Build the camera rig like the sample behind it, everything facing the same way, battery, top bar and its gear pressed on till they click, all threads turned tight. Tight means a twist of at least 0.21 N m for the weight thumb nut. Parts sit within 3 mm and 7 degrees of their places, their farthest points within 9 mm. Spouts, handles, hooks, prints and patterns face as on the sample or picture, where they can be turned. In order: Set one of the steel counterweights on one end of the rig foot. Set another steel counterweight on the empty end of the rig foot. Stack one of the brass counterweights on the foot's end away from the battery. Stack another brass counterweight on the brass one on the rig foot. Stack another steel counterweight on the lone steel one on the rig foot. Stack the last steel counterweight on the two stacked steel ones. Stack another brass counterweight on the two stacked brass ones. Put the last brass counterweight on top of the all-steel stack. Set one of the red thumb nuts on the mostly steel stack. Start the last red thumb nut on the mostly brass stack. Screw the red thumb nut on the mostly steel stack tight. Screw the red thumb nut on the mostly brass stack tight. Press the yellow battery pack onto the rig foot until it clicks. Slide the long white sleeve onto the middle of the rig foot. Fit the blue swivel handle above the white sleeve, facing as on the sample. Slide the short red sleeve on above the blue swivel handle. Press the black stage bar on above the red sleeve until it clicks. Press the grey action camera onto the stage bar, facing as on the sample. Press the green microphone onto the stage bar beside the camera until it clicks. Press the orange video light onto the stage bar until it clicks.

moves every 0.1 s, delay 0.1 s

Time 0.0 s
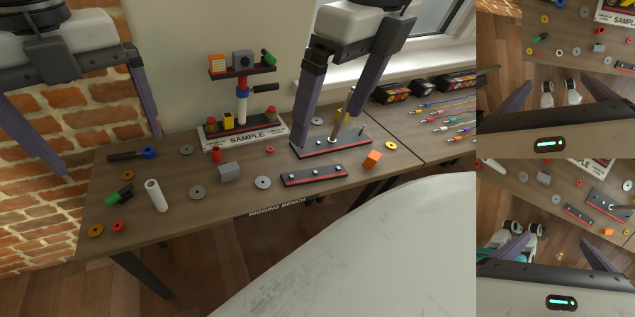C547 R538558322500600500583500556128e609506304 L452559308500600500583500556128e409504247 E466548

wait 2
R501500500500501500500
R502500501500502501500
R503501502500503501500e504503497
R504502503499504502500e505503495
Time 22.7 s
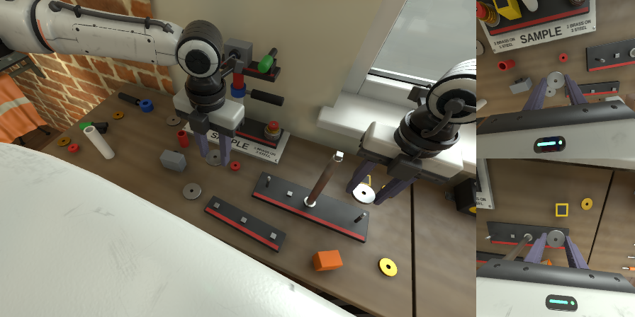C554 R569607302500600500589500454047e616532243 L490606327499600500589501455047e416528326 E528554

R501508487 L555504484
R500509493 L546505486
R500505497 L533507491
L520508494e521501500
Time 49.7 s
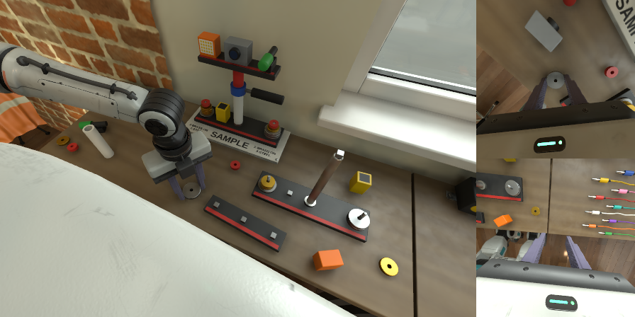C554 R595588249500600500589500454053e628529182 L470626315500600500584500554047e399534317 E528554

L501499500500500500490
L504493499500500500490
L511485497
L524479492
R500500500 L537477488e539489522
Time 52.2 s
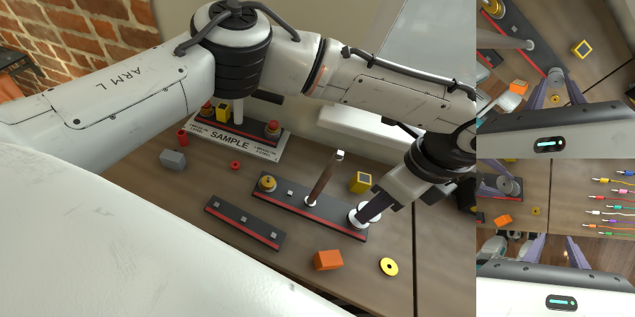C554 R595588249500600500589500454053e628529182 L570610295500600500584500554047e498532311 E528554

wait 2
L500501501
L500502501
L500505501
L500507500
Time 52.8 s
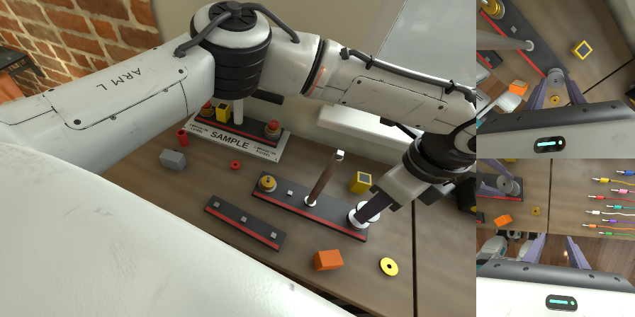C554 R595588249500600500589500454053e628529182 L570611295500600500584500554047e498532311 E528554

L500508499
L500507500
L500504500
hold
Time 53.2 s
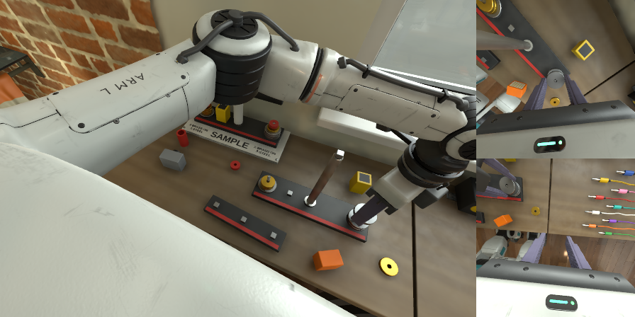C554 R595588249500600500589500454053e628529182 L570614295500600500584500554047e498534311 E528554

hold
L500503500
L500507500
L500510500
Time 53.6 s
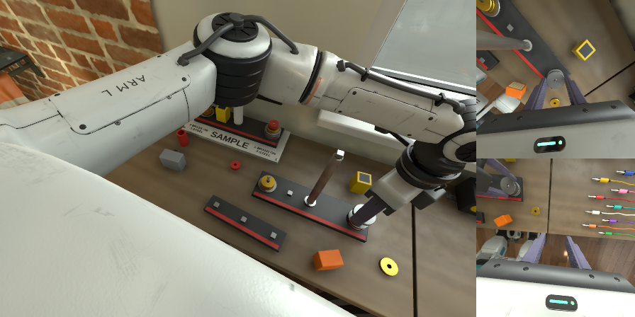C554 R595588249500600500589500454053e628529182 L570615295500600500584500554047e498534311 E528554

L500511500
L500513500
L500515500500500500513
hold
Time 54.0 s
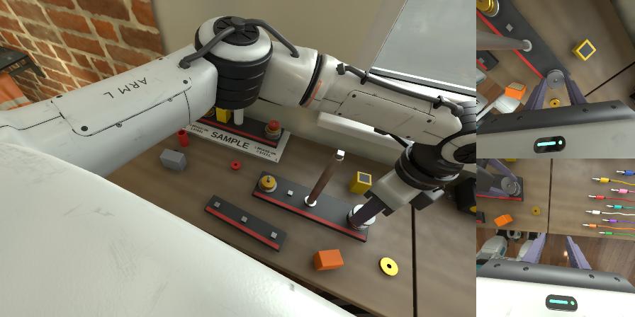C554 R595588249500600500589500454053e628529182 L571616295500600500584500554047e499535311 E528554

hold
hold
hold
hold
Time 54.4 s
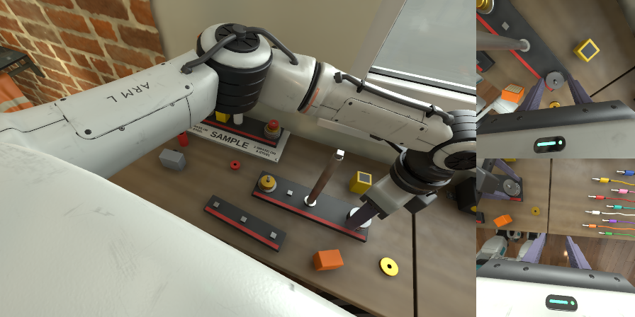C554 R595588249500600500589500454053e628529182 L570619295500600500584500554060e498537311 E528554

L499498500
L499490500
L497479499
Re500500501 L485471497e488479511
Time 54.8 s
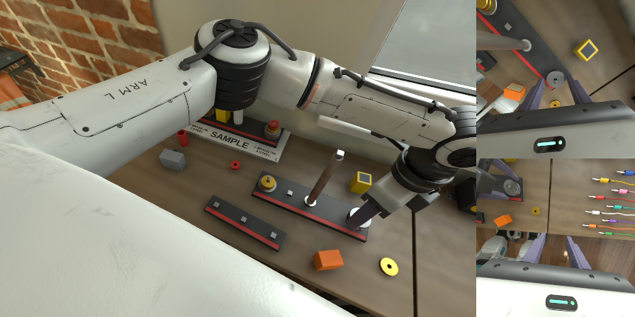C554 R595588249500600500589500454053e628529182 L570617295500600500584500554060e498536311 E528554

L470467495500500501493
L453470493
L441476493
L435482496
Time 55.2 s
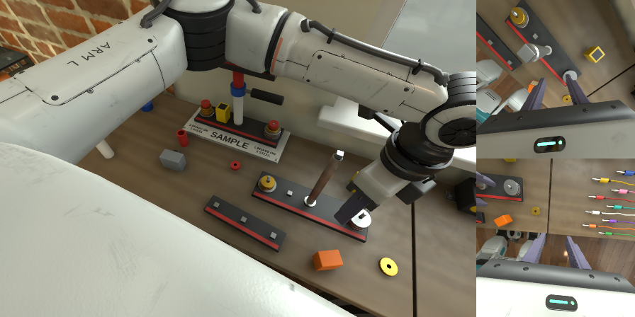C554 R595588249500600500589500454053e628529182 L554603292500600500584500554053e488527319 E528554

L433487501e444485523
L433492509
L433495516
L436498526
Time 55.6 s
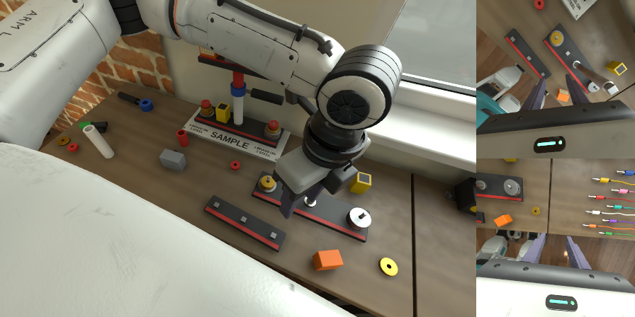C554 R595588249500600500589500454053e628529182 L526598294501600501584499554053e464521329 E528554

L440500534
L444502539
L445502542500500501500e430504488
L444502542e433504481
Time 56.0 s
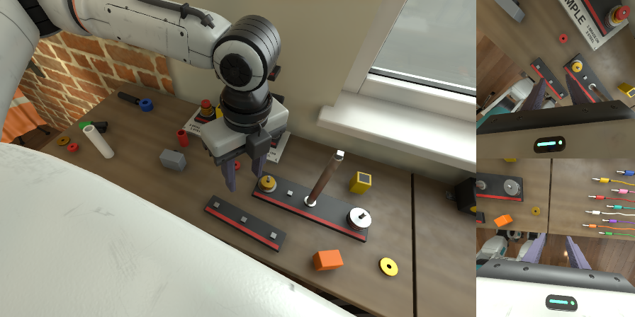C554 R595588249500600500589500454053e628529182 L500598309501600500584500554053e432523330 E528554

L444501540e438507476
L442500537e443508471
L440499535
L439499532
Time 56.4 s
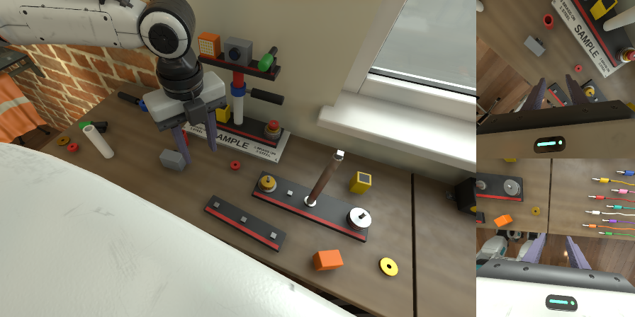C554 R595588249500600500589500454053e628529182 L475598326501600500584499554053e403526319 E528554

L438498529
L436497526
L435497524
R498504503 L435497522
